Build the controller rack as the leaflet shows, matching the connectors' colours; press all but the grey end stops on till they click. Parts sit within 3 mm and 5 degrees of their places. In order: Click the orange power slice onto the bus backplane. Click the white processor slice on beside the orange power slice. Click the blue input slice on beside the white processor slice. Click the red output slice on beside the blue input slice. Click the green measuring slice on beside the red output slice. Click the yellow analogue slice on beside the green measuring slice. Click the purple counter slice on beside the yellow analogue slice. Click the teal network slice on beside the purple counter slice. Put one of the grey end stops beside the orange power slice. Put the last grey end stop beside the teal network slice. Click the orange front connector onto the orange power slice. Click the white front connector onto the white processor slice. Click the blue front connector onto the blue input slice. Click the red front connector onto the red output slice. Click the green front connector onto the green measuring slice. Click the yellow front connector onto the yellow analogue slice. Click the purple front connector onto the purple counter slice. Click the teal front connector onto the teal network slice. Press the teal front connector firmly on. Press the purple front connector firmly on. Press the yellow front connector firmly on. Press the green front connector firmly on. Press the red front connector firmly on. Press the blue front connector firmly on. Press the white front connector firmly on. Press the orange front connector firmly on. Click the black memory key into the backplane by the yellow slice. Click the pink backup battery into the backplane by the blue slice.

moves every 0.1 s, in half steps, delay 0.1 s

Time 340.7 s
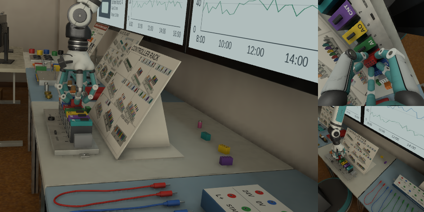C514 R442572540500600498463502593032t500475647i527492646m513519646r486520646l471491646e477414551

R498486498i498500500l502501500
R498486498r501499500
Rl503501500
Ri499500500l503501500
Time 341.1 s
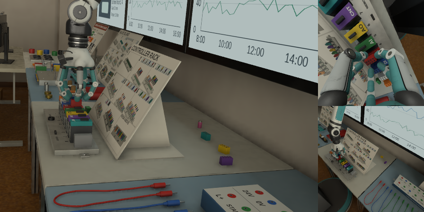C514 R442569540500600498463502593038t500474646i526492647m515521646r483523647l472491647e476411551

Rr501499500
hold
Rl501500500
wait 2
R498488508500510500500t500496500i503499500m503503500r498503500l497499500
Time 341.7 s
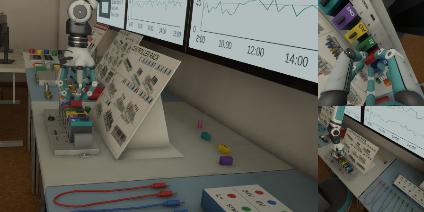C514 R442569540500600498463502593036t500474646i525492647m515521646r484522647l475492647e476411551

R498476518500524500500t500495500i504499500m503504500l496499500
R498474532500540500500m503504500r498503500
R495482544500556500500
R495490554500564500500
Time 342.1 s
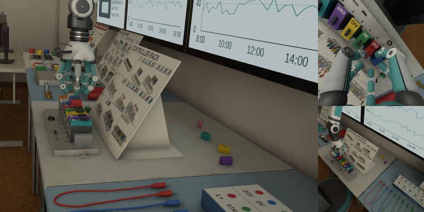C514 R441565546499600497485503599044t500470646i528491647m518524646r482524647l472491647e473407557

R497494556502568500500
R497498558500572500500
R495500558500572502500
R495502562498572502500
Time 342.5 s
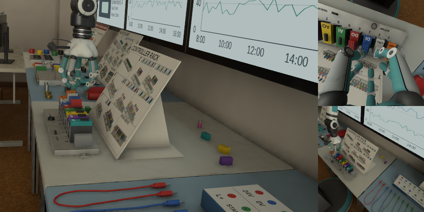C514 R441564559498600497537503593045t500469646i529491647m518525647r482525647l471491647e465403573

R497504564496572500500
R497510570496570500500
R497514574494564502500
R499524576492542502500
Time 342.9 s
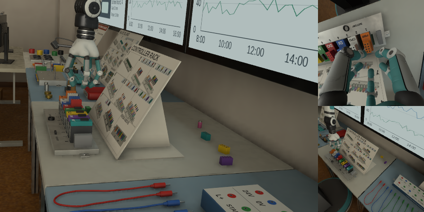C514 R440566574496600495579506561045t500469646i529491647m518525647r482525647l471491647e454403586

R503534574492516504500
R503532556494500506500
R508524534496498504500
R514524516494502500500
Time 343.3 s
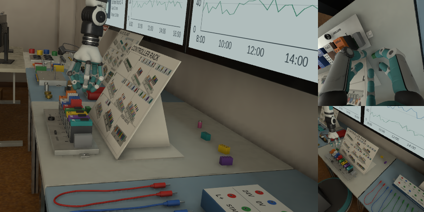C514 R440573589492599490586512550045t500469646i529491647m518525647r482525647l471491647e446408595

R516534508492510500500
R516540504492514498500
R512536496494514500500
R506524492498512500500
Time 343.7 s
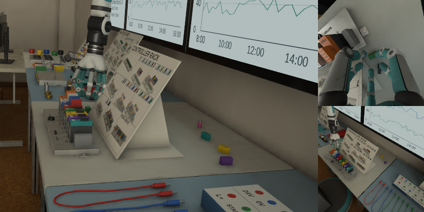C514 R443581591491598485589515543045t500469646i529491647m518525647r482525647l471491647e446416597

R502510494
hold
hold
hold
hold
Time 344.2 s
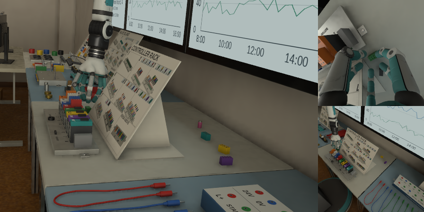C514 R444583590491598484591515539045t500469646i529491647m518525647r482525647l471491647e448419596

R498512502498498498500
R498526504498498494500
R498530500
R500528498
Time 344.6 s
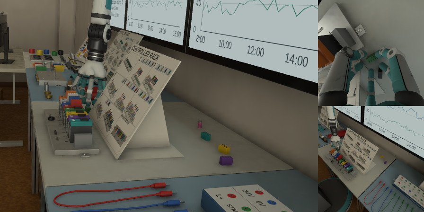C514 R444587591493598483591513540045t500469646i529491647m518525647r482525647l471491647e446423598

R500520498500500500500
R500510498
hold
hold
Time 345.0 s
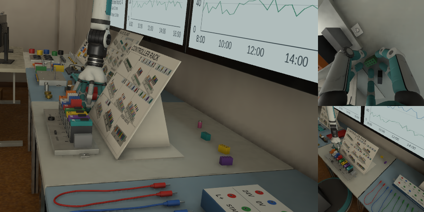C514 R444591591493598483591513540045t500469646i529491647m518525647r482525647l471491647e446427598

R498498498
Rt500501500i498500500m499499500r502498500l502500500
Rt500505500i495501500m497496500r504495500l505501500
hold
Rt500505500i495502500m497496500r504495500l505502500
Rt500505500i495502500m497496500r504495499l505502500
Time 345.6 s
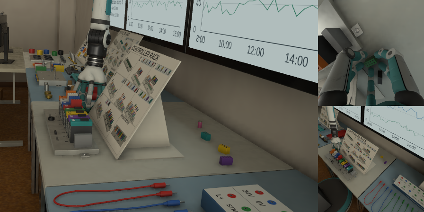C514 R444591591493598483591513540038t500473646i526491647m516523647r485521647l474491647e446427598

Rt500505500i495502500m497496500r504495499l505502500
Rt500505500i499500500m497496500r503495500l501500500
Rt500505500m497496500r503496500
Rt500505500i500500499m497496500r503496500
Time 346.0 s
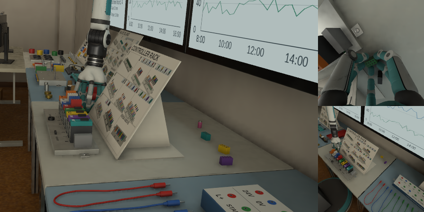C514 R444591591493598483591513540026t500479646i523493647m513518647r489516647l477493648e446427598

Rt500505500m497496500r503495500l501500499
Rt500505500m497495499r503495499
Rt500503500m497495499r500500499
Rt500501499m499499499r501498498l502501499
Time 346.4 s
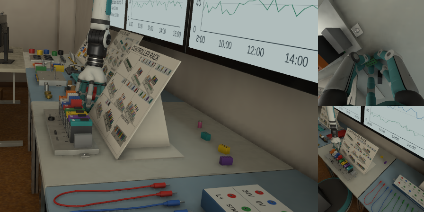C514 R444591591493598483591513540017t500484647i524492647m510514647r491513648l477492647e446427598

Rt500509495i488504494m493491494r508488493l512504494
Rt500516490i477507487m487482486r515479485l523507487
Rt500521486i471509481m483476479r518474478l529509481
Ri472509482m485478481r517475479l527509482
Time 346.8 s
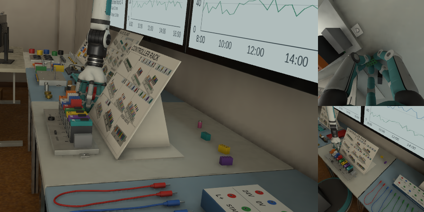C514 R444591591493598483591513540013t500485646i522493646m508512646r492512646l479493646e446427598

R498492498r515476480l527508483
R498486498i473508483
R500476498m486478482
R500468498
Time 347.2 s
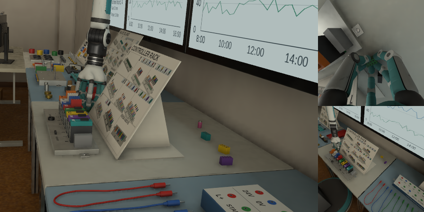C514 R444589591493598483591513540011t500486646i522494646m507512645r494511646l480494646e446426598

R498478498
R498492496
hold
hold
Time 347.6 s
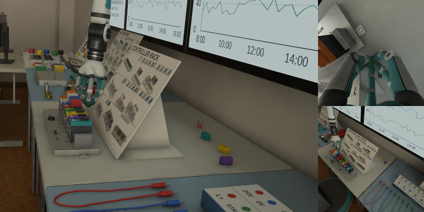C514 R444585591493598483591513540011t500486646i522494646m507512645r494511646l480494646e446422598

R494480496502498500500i472507483m487478482r514475480l527506483
R490464492504496500500
R490464490506496500500
R492474488508498502500
